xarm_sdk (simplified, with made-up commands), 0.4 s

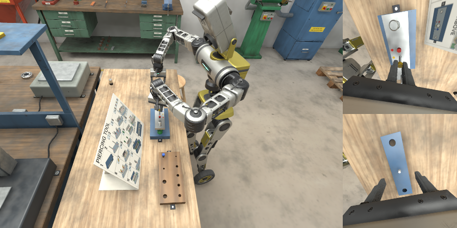R 303 -292 79, 0 0 -100, 97 -26 0, 79. L 386 30 143, -10 -14 -98, 82 -58 0, 12. Base. Camera 607 769 921, -26 -64 -73, -95 32 5
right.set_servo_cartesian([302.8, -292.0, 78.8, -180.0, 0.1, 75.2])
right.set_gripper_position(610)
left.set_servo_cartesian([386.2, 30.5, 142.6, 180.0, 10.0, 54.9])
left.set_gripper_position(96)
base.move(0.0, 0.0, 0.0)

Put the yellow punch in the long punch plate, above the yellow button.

left.set_servo_cartesian([386.3, 30.5, 133.4, 180.0, 10.1, 54.9])
left.set_gripper_position(4)
